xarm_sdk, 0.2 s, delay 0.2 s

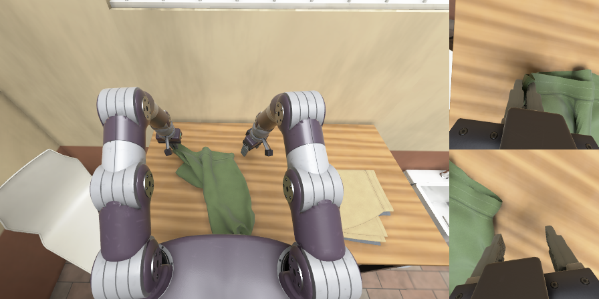R 564 -110 887, 18 13 -97, 61 -79 1, 66. L 573 237 899, 26 1 -97, 0 -100 -1, 8. Base. Camera 18 1 1605, 60 1 -80, 1 -100 0
right.set_servo_cartesian([564.0, -109.7, 886.8, 179.7, -13.2, 37.6])
right.set_gripper_position(594)
left.set_servo_cartesian([572.9, 237.5, 899.3, -179.6, -14.8, -0.2])
left.set_gripper_position(74)
base.move(0.0, 0.0, 0.0)

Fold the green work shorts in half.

right.set_servo_cartesian([566.8, -77.6, 879.6, 179.7, -14.0, 21.4])
right.set_gripper_position(567)
left.set_servo_cartesian([572.9, 237.4, 899.5, -179.6, -14.8, -0.2])
left.set_gripper_position(42)
